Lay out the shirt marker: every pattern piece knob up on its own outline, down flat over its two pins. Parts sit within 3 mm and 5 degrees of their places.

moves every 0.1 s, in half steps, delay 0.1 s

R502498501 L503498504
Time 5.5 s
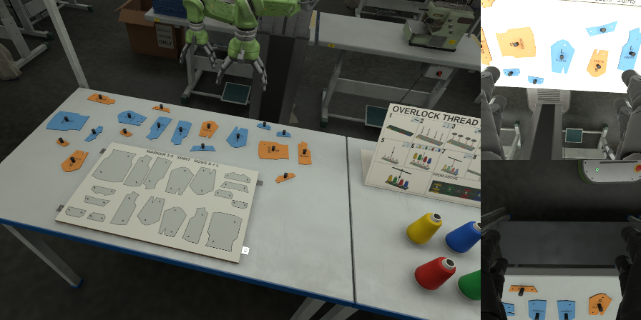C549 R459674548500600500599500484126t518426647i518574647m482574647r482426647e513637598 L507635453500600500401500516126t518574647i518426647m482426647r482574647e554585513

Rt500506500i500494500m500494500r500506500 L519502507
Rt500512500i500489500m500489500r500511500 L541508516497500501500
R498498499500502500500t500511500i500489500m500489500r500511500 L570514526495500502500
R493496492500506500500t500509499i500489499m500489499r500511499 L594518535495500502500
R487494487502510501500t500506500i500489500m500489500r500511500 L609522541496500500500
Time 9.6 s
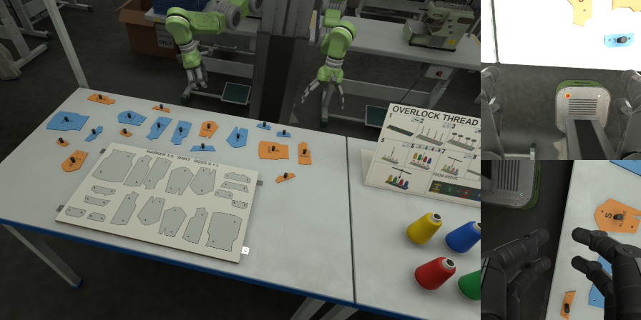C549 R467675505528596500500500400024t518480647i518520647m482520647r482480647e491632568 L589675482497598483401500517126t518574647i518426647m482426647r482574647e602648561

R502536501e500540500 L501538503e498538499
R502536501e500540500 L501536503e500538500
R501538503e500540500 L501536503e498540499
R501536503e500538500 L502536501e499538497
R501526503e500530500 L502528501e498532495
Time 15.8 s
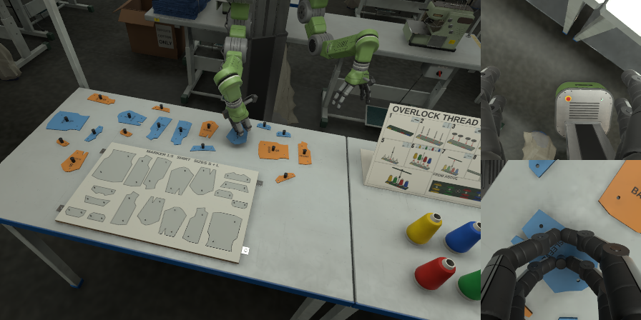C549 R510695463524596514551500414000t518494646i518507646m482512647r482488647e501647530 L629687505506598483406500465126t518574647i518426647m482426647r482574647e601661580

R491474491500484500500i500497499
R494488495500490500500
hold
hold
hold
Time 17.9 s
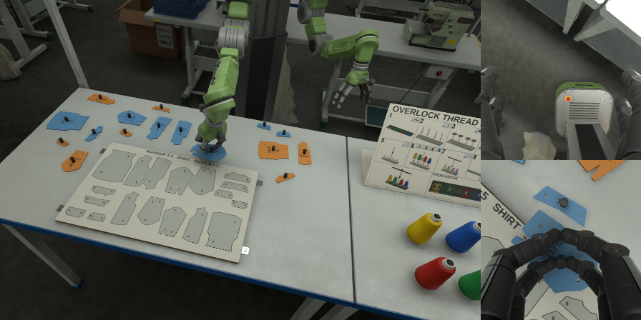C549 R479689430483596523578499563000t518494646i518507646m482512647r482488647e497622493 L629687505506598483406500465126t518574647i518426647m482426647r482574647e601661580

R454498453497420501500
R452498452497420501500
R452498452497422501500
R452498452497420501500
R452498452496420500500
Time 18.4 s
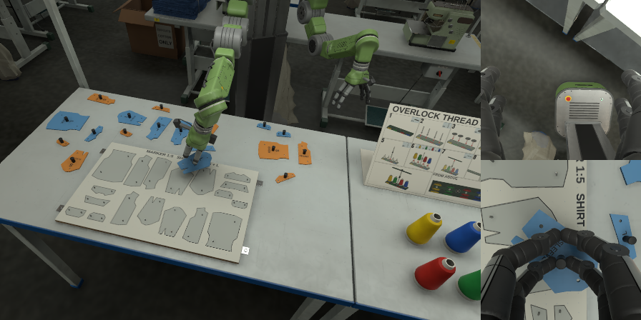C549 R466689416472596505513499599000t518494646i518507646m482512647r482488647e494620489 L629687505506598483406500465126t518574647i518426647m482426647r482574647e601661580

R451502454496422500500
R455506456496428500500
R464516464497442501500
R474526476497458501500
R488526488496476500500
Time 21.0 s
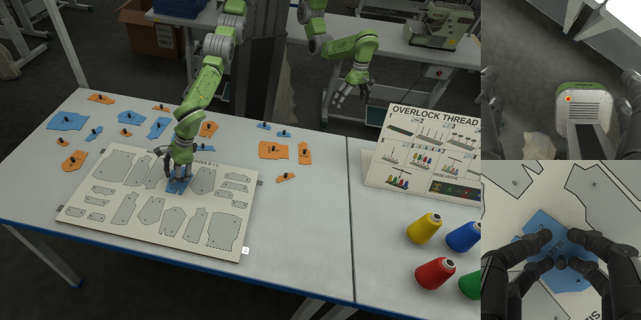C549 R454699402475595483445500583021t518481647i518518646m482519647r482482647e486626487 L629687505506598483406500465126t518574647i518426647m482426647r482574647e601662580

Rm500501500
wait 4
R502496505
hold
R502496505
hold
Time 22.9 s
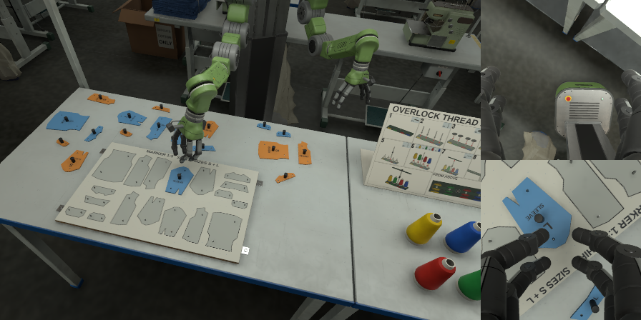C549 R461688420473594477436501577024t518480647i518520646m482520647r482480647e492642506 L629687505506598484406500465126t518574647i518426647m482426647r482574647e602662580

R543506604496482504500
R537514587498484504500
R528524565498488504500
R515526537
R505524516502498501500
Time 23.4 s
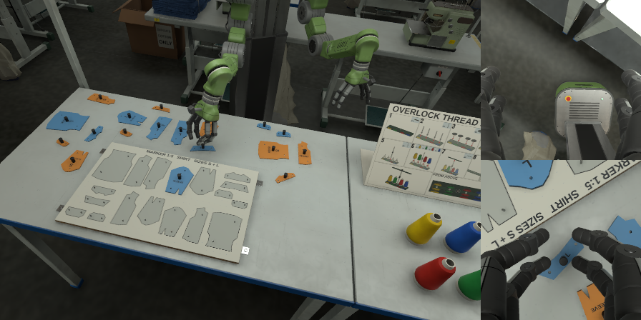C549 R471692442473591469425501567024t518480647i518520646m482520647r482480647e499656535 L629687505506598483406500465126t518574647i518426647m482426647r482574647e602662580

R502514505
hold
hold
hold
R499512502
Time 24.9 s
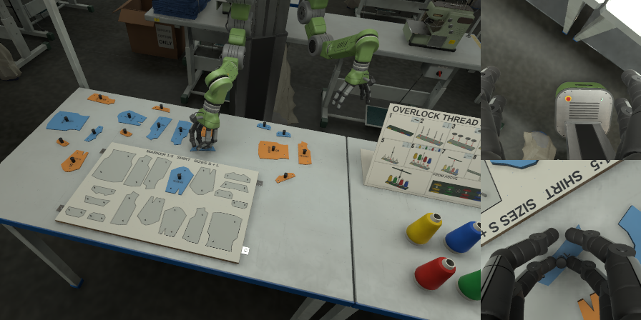C549 R471701443474591469425501566003t518492647i518511647m482513647r482487647e499660537 L629687505506598483406500465126t518574647i518426647m482426647r482574647e602662580

Ri500495500m500500499
Ri500495500
Rt500502499i500499499m500496498r500504498
Rt500506497i500494497m500491497r500509497
hold
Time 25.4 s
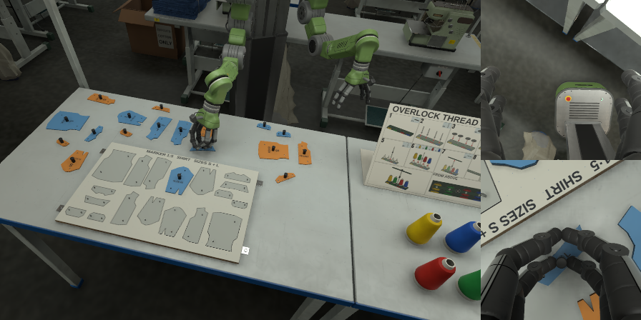C549 R471701443474591469425501566000t518495647i518508647m482513647r482488647e499660537 L629687505506598483406500465126t518574647i518426647m482426647r482574647e602662580

Rt500504498i500495498m500493498r500507498
R500500500m500493498
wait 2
Ri500496498
hold
R499490502t500503498
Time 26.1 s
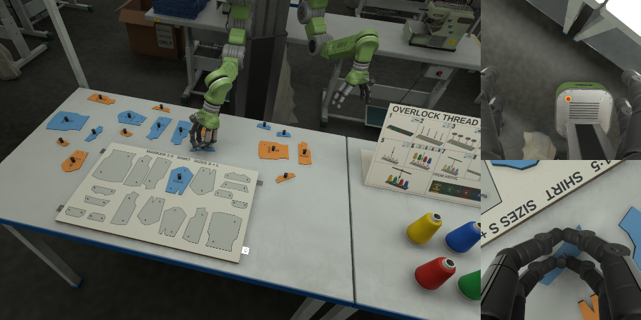C549 R471701442474591469425501566000t518496646i518508646m482512647r482488647e499660537 L629687505506598483406500465126t518574647i518426647m482426647r482574647e602662580

R499474502
R504456497
R509442491500502500500
R512446484500504500500
R516464481500504500500
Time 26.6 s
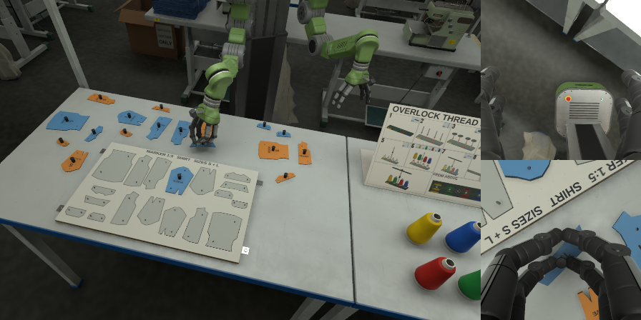C549 R472691441473591469425501566000t518496646i518508646m482512647r482488647e499655533 L629687505506598483406500465126t518574647i518426647m482426647r482574647e602662580

R514482485t500502499
hold
Ri500497499
hold
hold
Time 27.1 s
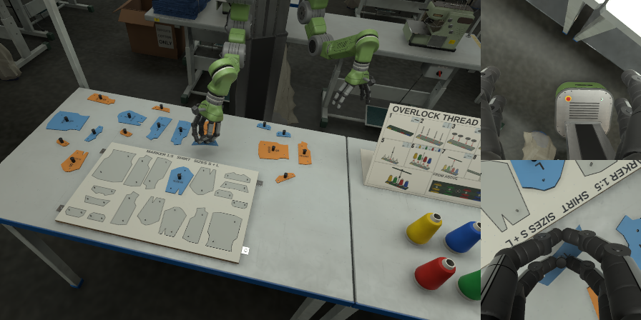C549 R474688438473591470426500567000t518495646i518508646m482512647r482488647e499654530 L629687505506598483406500465126t518574647i518426647m482426647r482574647e602662580

hold
R504498496500502500500
R508498488
R521498470500504500500
R536498451500508500500
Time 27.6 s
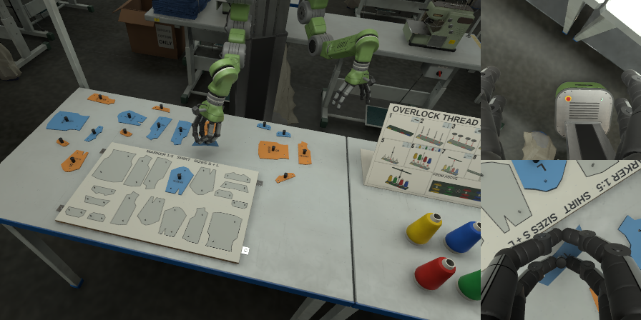C549 R475688436472591470427500568000t518495646i518508646m482512647r482488647e500653527 L629687505506598483406500465126t518574647i518426647m482426647r482574647e602662580

R551498432500512500500
R560498418499514502500
R563498413499514502500
R563498413498514499500
R562500415498514499500
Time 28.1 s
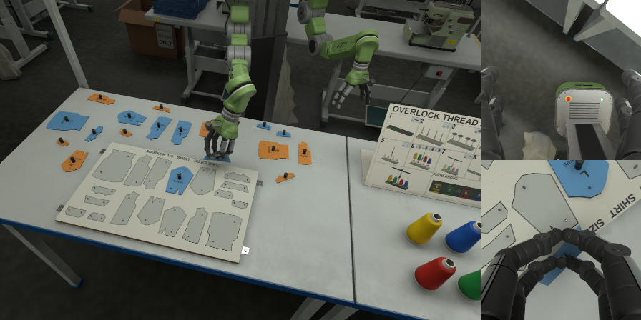C549 R488688417469591474435499576000t518495646i518508646m482512647r482488647e505646509 L629687505506598483406500465126t518574647i518426647m482426647r482574647e602662580

R559504422497512501500
R546514438496508500500
R536524455496506498500
R519526476
R508520493
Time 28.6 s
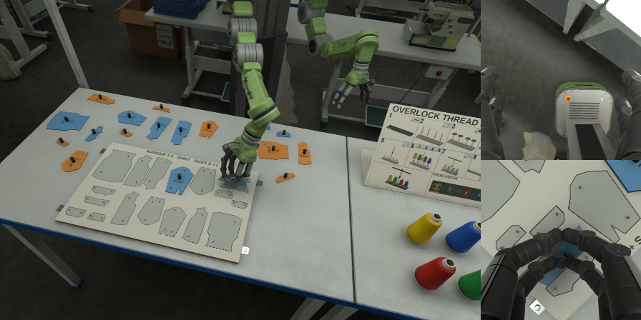C549 R503693397466591478444499583000t518495646i518508646m482512647r482488647e514631488 L629687505506598483406500465126t518574647i518426647m482426647r482574647e601662580

R501512503498500499500
hold
Rt500503499
hold
hold
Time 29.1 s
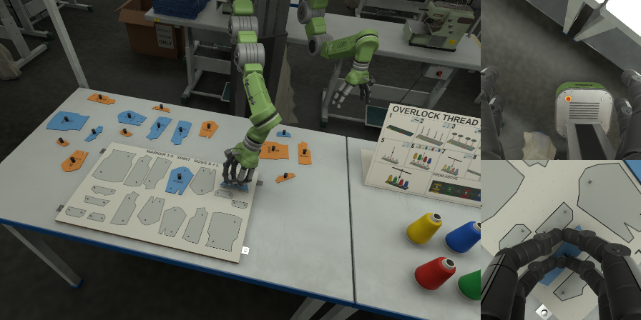C549 R503695396466591477444500583000t518496646i518508646m482512647r482488647e514632488 L629687505506598483406500465126t518574647i518426647m482426647r482574647e601662580

R500502504
R500506504
R500508504497500501500
R501506503
R501506503
R499506502t500502499
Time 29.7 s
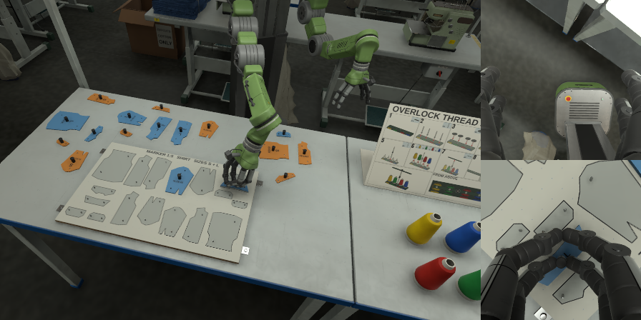C549 R503697396466591476444501583000t518496646i518509646m482512647r482488647e514633488 L629687505506598483406500465126t518574647i518426647m482426647r482574647e601662580

Rt500498499i500500499m500497498r500503498
R500502504t500489500i500507500m500503499r500497499
Rt500485500i500512500m500507499r500492499
Rt500487501m500508500r500492500
hold
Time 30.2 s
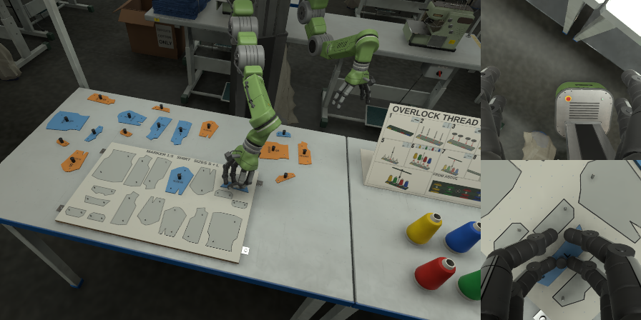C549 R503698397466591476444501583011t518487646i518513646m482514646r482486646e514634488 L629687505506598483406500465126t518574647i518426647m482426647r482574647e601662580

Rm500503500
Rr500499500
hold
hold
R499484502
R500470504
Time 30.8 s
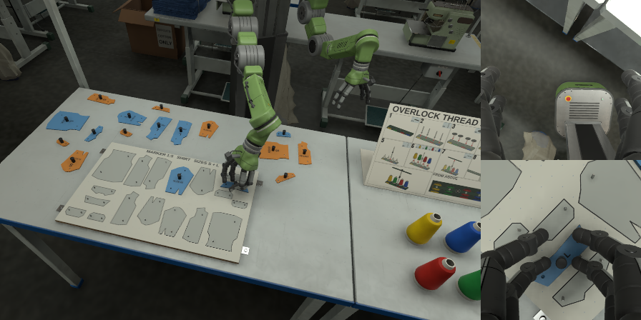C549 R503697396466591476444501583025t518480647i518520646m482520646r482480647e514634488 L629687505506598483406500465126t518574647i518426647m482426647r482574647e601662580

R504458515
R510454529499502502500
R519464556496504507500
R530478584495504511500
R539490606494504513500
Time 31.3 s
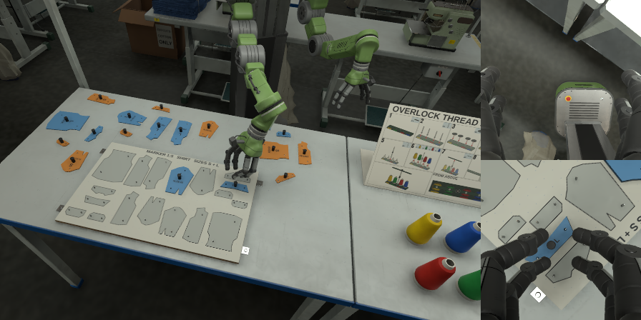C549 R506689405463589474445501583025t518480647i518520646m482520646r482480647e515637495 L629687505506598484406500465126t518574647i518426647m482426647r482574647e601662580

R544496618493506514500
R545500620493506514500
R545500622493506514500
R545500622495508515500
R545500620495508515500
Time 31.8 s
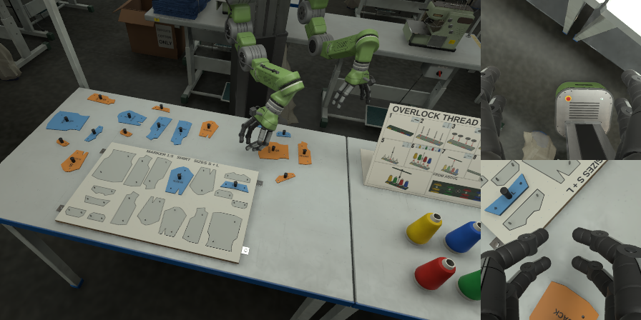C549 R518687437451581469448502585025t518480647i518520646m482520646r482480647e518652523 L629687505506598483406500465126t518574647i518426647m482426647r482574647e602662580

R545502620495506515500
R543502621495506515500
R543504617496508513500
R539510611496508513500
R532520589496506512500
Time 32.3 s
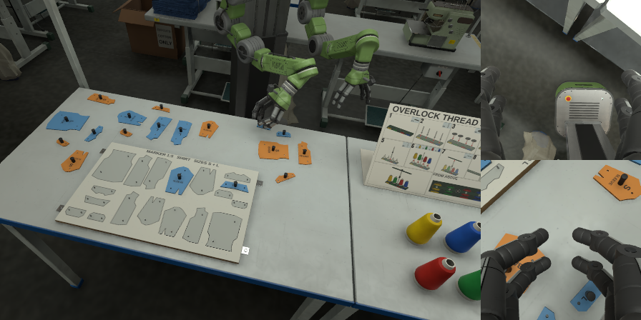C549 R529687469440572466452501588025t518480647i518520646m482520646r482480647e517655545 L629687505506598483406500465126t518574647i518426647m482426647r482574647e602662580

R522526564498504508500
R512526535500502504500
R504520515
R500512504
R499504502500502500500
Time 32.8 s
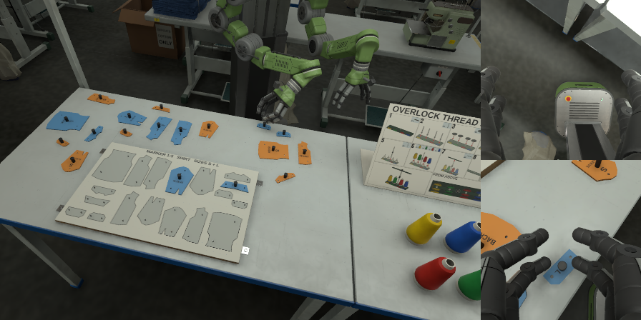C549 R534693480435568466454500589025t518480647i518520646m482520646r482480647e515655551 L629687505506598483406500465126t518574647i518426647m482426647r482574647e602662579

hold
hold
R499512502
R498526504500498500500
R498528504
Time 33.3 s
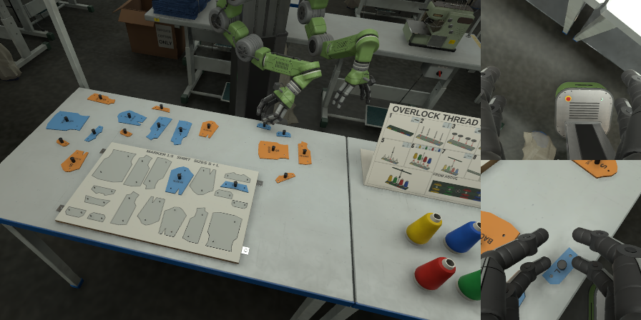C549 R534695481435568467455500589025t518480647i518520646m482520646r482480647e515656551 L629687505506598483406500465126t518574647i518426647m482426647r482574647e602662580

R499524502t500503500i500498500m500498500r500503500
R499516502t500505500i500496500m500496500r500505500
R499510502t500505500
Rt500505500i500496500m500496500r500505500
Rt500505500i500496500m500496500r500505500
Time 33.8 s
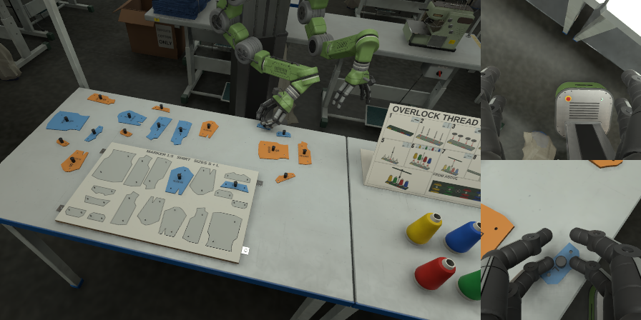C549 R534700481435568466454500589017t518484647i518517646m482517646r482484647e515659551 L629687505506598483406500465126t518574647i518426647m482426647r482574647e602662580

Rt500505500i500496500m500496500r500505500
Rt500505500i500496500m500496500r500505500
Rt500505500i500496500m500496500r500505500
Rt500505500i500496500m500501500r500500499
Rt500505500i500496500m500501500r500500499
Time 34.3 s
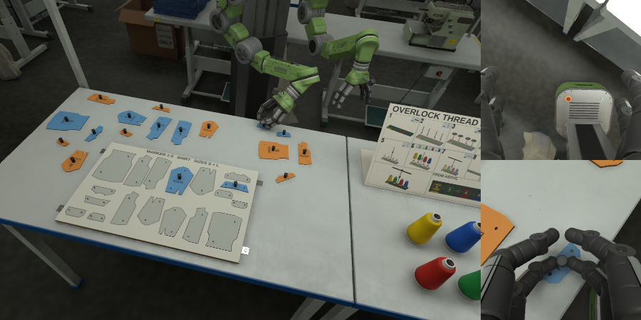C549 R534700481435568466454500589004t518492647i518512646m482514647r482489647e515659551 L629687505506598483406500465126t518574647i518426647m482426647r482574647e602662580

Ri500496500
Ri500496500
Ri500495500
R497500501t500502499i500498499m500498499r500501499
Rt500505498i500495497m500494498r500505498
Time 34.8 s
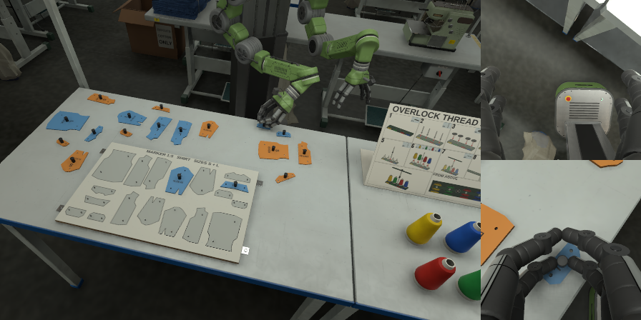C549 R534700481435568466454500589000t518495647i518508647m482515647r482488646e515659551 L629687505506598483406500465126t518574647i518426647m482426647r482574647e602662580

hold
Ri500495498
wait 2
R499482502
R498462499
R495448493
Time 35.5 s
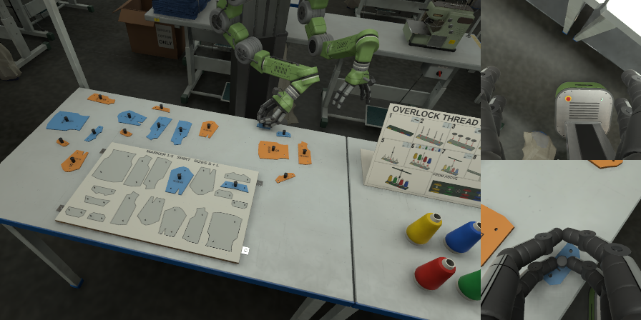C549 R534698480435568466454500589000t518496647i518509647m482513646r482489646e515657551 L629687505506598483406500465126t518574647i518426647m482426647r482574647e602662580

R488444483
R489456477t500503498i500495498
R489476477
R494490486
R497496496
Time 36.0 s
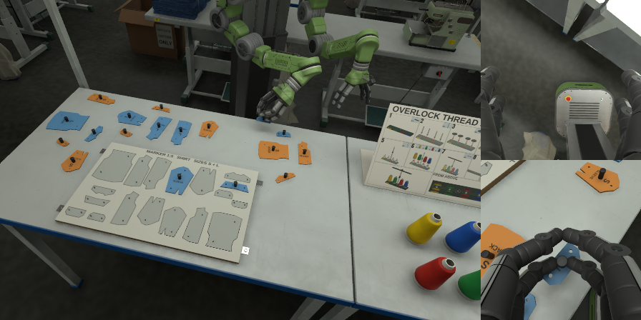C549 R531687475435568466454500589000t518496646i518509646m482513646r482489646e516653549 L629687505506598483406500465126t518574647i518426647m482426647r482574647e602662580

Ri500496498
hold
R498500499
R488500479500498500500
R476500450500496500500
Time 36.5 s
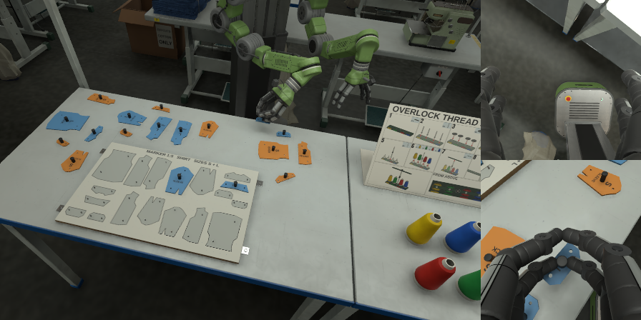C549 R530687473435568466453500588000t518496646i518509646m482513646r482489646e516654548 L629687505506598483406500465126t518574647i518426647m482426647r482574647e602662580

R466498421t500503499
R457498398497496501500
R452498389
R450498388498494499500
R452496389
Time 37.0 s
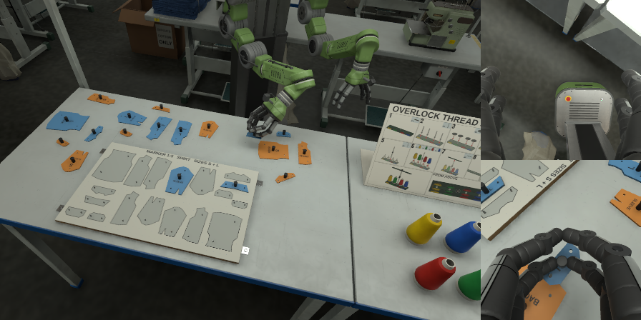C549 R520687449436568465452499588000t518496647i518509646m482513646r482489646e519656537 L629687505506598483406500465126t518574647i518426647m482426647r482574647e602662580

R452496389498494499500
R452496389498494499500t500502499
R450496388498494499500i500497499
R453496388498494499500
R452498389498494499500
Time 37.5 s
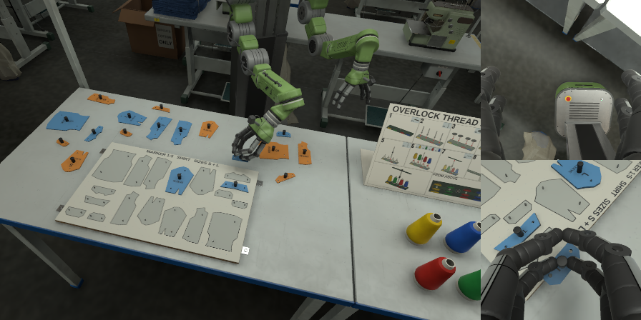C549 R506687415437568463448499586000t518496647i518509646m482513646r482489646e520650511 L629687505506598483406500465126t518574647i518426647m482426647r482574647e602662580

R453500392498494499500t500502498
R457504398496494498500
R466514421496494498500
R475524443
R488526470t500503499
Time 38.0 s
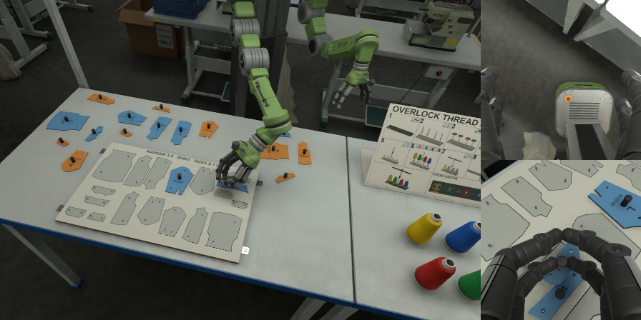C549 R496690391438568461446499584000t518495646i518509646m482513646r482489646e518639493 L629687505506598483406500465126t518574647i518426647m482426647r482574647e601662580

R495518491
R501510503
hold
R501500503500498500500
hold
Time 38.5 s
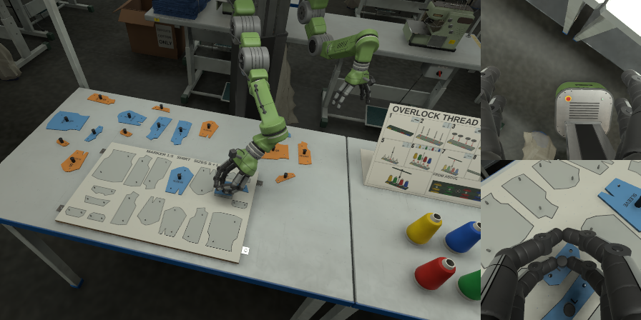C549 R495694388439568459445500583000t518496646i518509646m482513646r482489646e518636488 L629687505506598483406500465126t518574647i518426647m482426647r482574647e601662580

hold
hold
R500496504
R502498501501504503500e507484486
R504498500503508508500
R505496503503508508500
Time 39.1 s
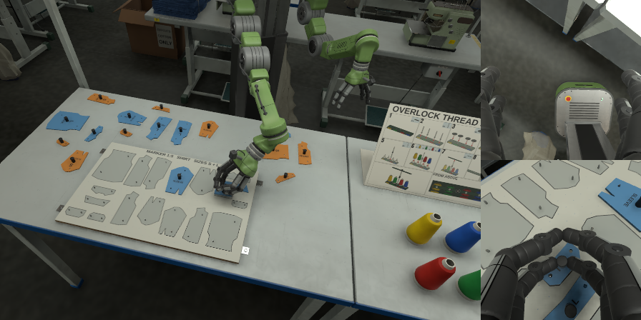C549 R495695388436567462447498585000t518496646i518509646m482513646r482489646e519632485 L629687505506598483406500465126t518574647i518426647m482426647r482574647e602662580

R502494505503504504500
R498496508
hold
hold
hold
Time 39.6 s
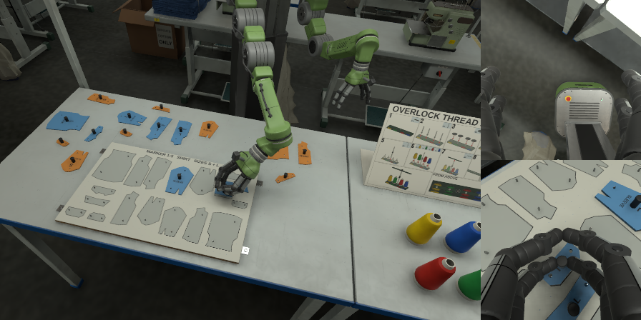C549 R495694388434566464449496586000t518496646i518509646m482513646r482489646e520628483 L629687505506598483406500465126t518574647i518426647m482426647r482574647e602662580

hold
R499500506493504496500e494552522
R499500511486508493500
R497502514489506495500
R498498508
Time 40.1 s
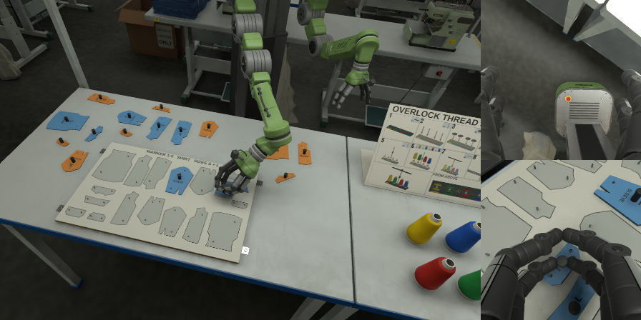C549 R495694389435566462452503588000t518496646i518509646m482513646r482489646e519639488 L629687505506598483406500465126t518574647i518426647m482426647r482574647e602662580

hold
R501500503
R500504504
R500508504
R498508504
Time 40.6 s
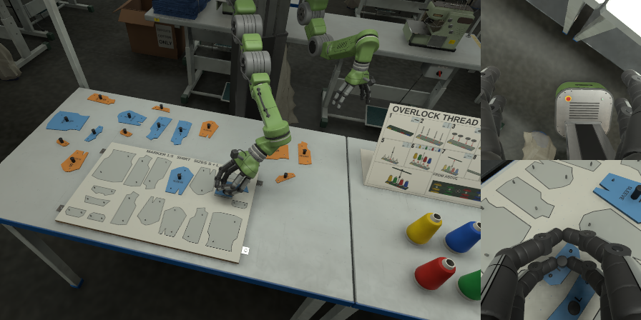C549 R495696389435566462452503588000t518496646i518509646m482513646r482489646e519639487 L629687505506598483406500465126t518574647i518426647m482426647r482574647e602662580

R498504504
R499504506t500499499i500499499m500497499r500502499
R500502504t500491500i500506500m500502500r500497500
Rt500484501i500512501m500506501r500492501
Rt500485501i500512501m500507501r500492501
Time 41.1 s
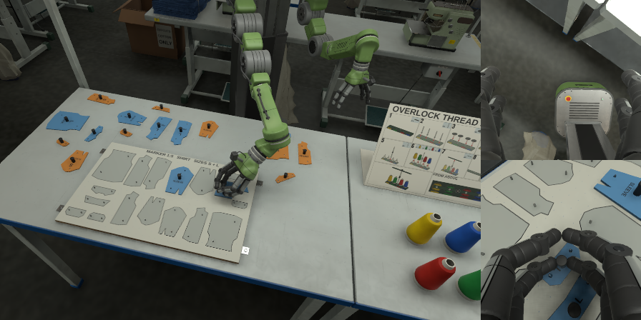C549 R495697389435566462452503588009t518488646i518513646m482515646r482486646e519637486 L629687505506598483406500465126t518574647i518426647m482426647r482574647e602662580

Rt500491500m500505500
Rt500497500i500503500r500497500
hold
hold
Rt500501500i500499500
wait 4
R501496507
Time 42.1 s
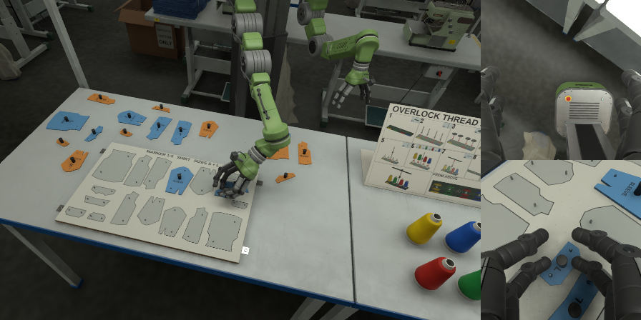C549 R495698389435566462452503588024t518480647i518520647m482520646r482480647e519637486 L629687505506598483406500465126t518574647i518426647m482426647r482574647e602662580

R500494509
hold
hold
hold
R499486502
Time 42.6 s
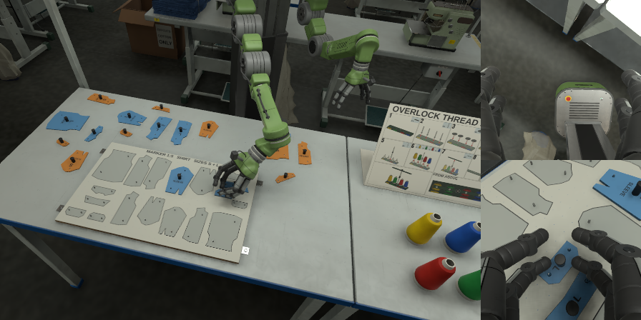C549 R495697390435566462452503588024t518480647i518520647m482520646r482480647e519639488 L629687505506598483406500465126t518574647i518426647m482426647r482574647e602662580

R496472503
R490458511500502500500
R480454523500504500500
R456464543500510500500
R432480565500516500500
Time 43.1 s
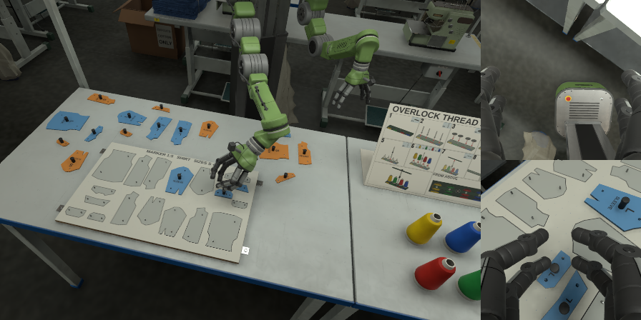C549 R492688392435566463454504589024t518480647i518520647m482520646r482480647e518643491 L629687505506598483406500465126t518574647i518426647m482426647r482574647e602662580

R415492578500520500500
R403498588502524501500
R401500592502526501500
R401500592502526501500
R401500592502526501500
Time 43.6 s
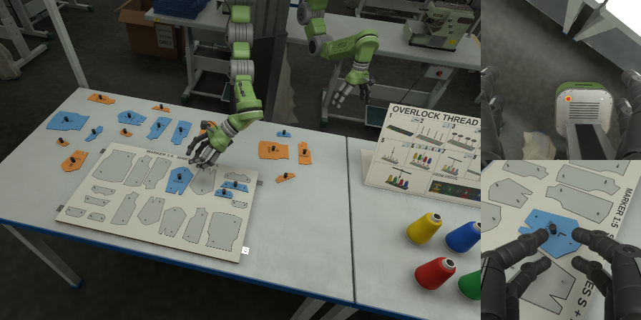C549 R465687417429567478474504596024t518480647i518520647m482520646r482480647e506660507 L629687505506598483406500465126t518574647i518426647m482426647r482574647e602662579

R401500592502524501500
R401500592502524501500
R401500592502526501500
R401500592502526501500
R399500591501526503500
